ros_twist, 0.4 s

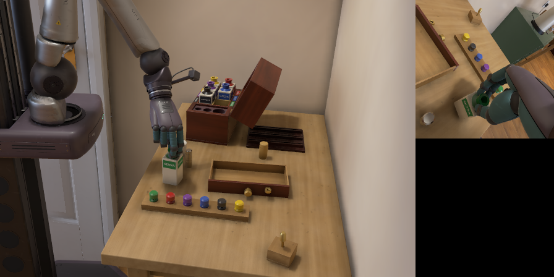R 368 -67 94, 0 0 -100, 34 -94 0, 14, tips 16 31 125, 24 60 125, 7 61 126, -10 40 63, -21 39 57. Base. Camera 443 -1122 667, 1 89 -45, 100 0 3

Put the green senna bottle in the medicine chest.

twist: {linear: {x: 0.001, y: 0.000, z: 0.013}, angular: {x: 0.00, y: 0.00, z: 0.00}}
gripper: {position: 0.000}
thumb: {thumb_x: 0.000, thumb_y: 0.000, thumb_z: 0.000}
index: {index_x: -0.002, index_y: -0.001, index_z: 0.000}
middle: {middle_x: -0.001, middle_y: -0.003, middle_z: 0.000}
ring: {ring_x: 0.000, ring_y: 0.000, ring_z: -0.011}
little: {little_x: -0.001, little_y: 0.001, little_z: -0.005}
cmd_vel: {linear: {x: 0.000, y: 0.000}, angular: {z: 0.000}}
